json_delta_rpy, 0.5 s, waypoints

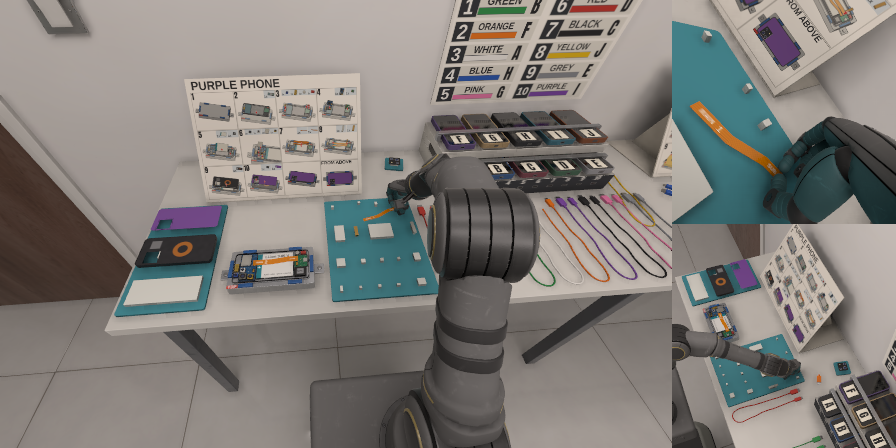R 553 -50 3, -1 0 -100, 96 27 -1, 0, tips 15 29 90, 16 46 91, 6 36 61. Base. Head -5 48. Camera 18 152 555, 67 -6 -74, -9 -100 0

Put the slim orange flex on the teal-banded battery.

{"arm": {"position": {"x": -0.2, "y": 0.6, "z": 8.1}, "rotation": {"roll": -0.1, "pitch": 0.0, "yaw": -0.1}, "thumb": {"thumb_x": 0.0, "thumb_y": 1.1, "thumb_z": 0.2}, "index": {"index_x": 0.1, "index_y": -0.7, "index_z": -0.4}, "middle": {"middle_x": 0.0, "middle_y": -0.1, "middle_z": -0.6}}, "base": {"forward": 0.1, "left": -0.2, "turn_left": 0.0}, "head": {"pan": -0.1, "tilt": 0.0}}
